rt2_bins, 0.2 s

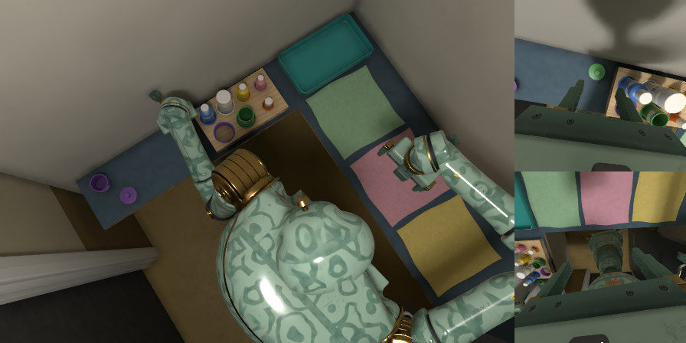R 348 5 411, 0 0 -100, 0 -100 0, 110. L 49 550 151, 4 21 -98, 98 -19 0, 58. Base. Camera -31 123 1472, 11 11 -99, 73 -68 1

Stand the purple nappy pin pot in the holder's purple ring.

0 128 128 128 128 128 128 0 95 134 123 129 128 129 111 128 128 128
